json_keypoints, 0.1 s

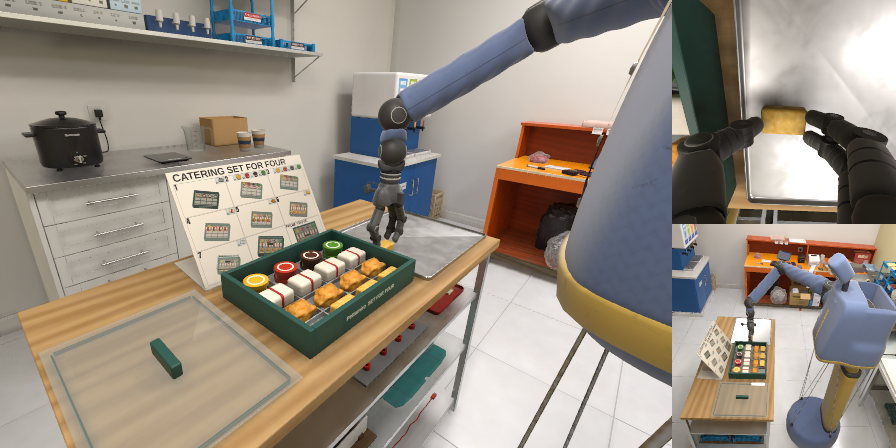R 691 -382 48, 0 0 -100, 4 -100 0, 53, tips 0 -39 177, 15 37 178, -15 37 178. Base. Camera 132 407 471, 65 -66 -37, -71 -71 3
{"arm": {"points": [690.9, -381.9, 167.6, 689.5, -345.3, 47.6, 692.4, -418.5, 47.6], "thumb": [0.0, -38.5, 176.8], "index": [15.2, 37.0, 178.0], "middle": [-15.2, 37.4, 178.1]}, "base": [0.0, 0.0, 0.000]}

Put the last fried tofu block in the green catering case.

{"arm": {"points": [691.0, -381.8, 167.8, 689.9, -349.4, 47.9, 692.5, -414.2, 47.8], "thumb": [0.0, -33.5, 176.8], "index": [15.2, 32.5, 178.0], "middle": [-15.2, 32.9, 178.1]}}
